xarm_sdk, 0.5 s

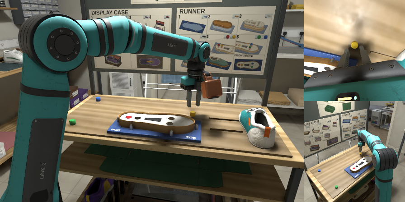R 478 -573 68, 0 1 -100, 18 -98 -1, 31. Camera -355 -292 423, 92 -11 -37, -12 -99 -1
arm.set_servo_cartesian([478.0, -573.2, 68.4, -179.6, 0.0, 10.3])
arm.set_gripper_position(243)

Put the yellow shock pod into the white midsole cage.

arm.set_servo_cartesian([478.2, -574.5, 67.2, -179.9, 0.0, 10.3])
